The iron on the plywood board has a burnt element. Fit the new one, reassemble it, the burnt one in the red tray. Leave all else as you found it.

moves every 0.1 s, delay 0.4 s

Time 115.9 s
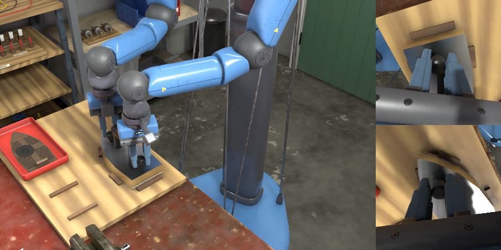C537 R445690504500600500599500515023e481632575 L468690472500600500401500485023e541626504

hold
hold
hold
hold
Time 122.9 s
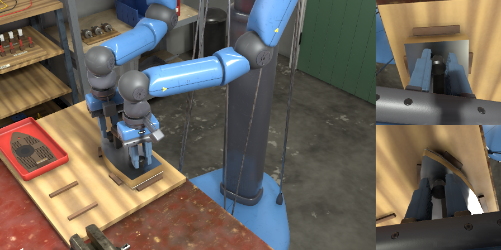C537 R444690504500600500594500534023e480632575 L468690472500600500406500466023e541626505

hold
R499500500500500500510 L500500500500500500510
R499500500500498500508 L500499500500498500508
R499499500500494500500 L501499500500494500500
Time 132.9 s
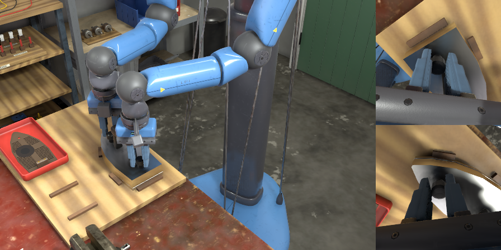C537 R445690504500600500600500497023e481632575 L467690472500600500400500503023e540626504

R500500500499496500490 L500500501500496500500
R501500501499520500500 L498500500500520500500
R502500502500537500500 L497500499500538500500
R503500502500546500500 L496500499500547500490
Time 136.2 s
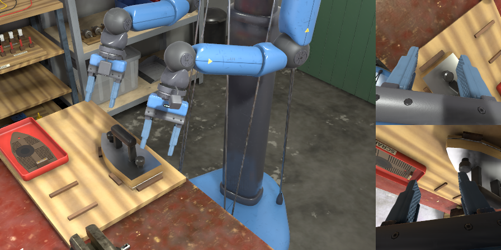C537 R437671515472586458596525487057e501627603 L480671461472586458404475513058e569632517

hold
hold
L500500500500499500503
hold
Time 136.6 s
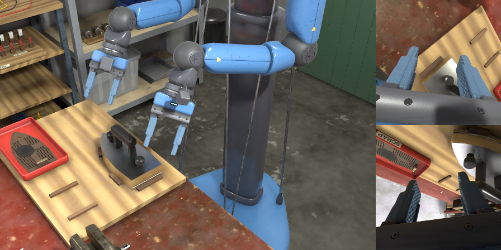C537 R436669516468582452595528485057e504625606 L482669460468582453405471515058e573632519

hold
hold
hold
hold
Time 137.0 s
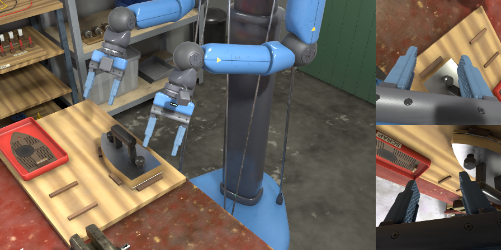C537 R436669516468582452595528485060e504625606 L481670460468582453405471515061e573632519

R500500500
hold
hold
hold
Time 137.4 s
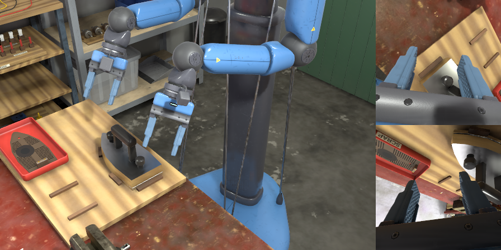C537 R436669516468582452595528485060e504625606 L481670460468582452405471514061e573632519

hold
hold
hold
hold
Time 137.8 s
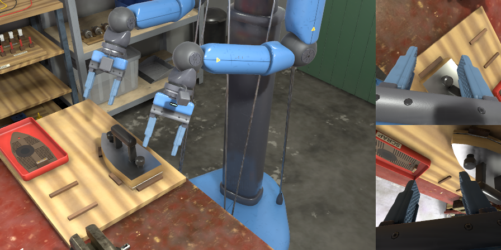C537 R436670516468582452595528485060e504625606 L481670460468582452405471514061e573632519

done
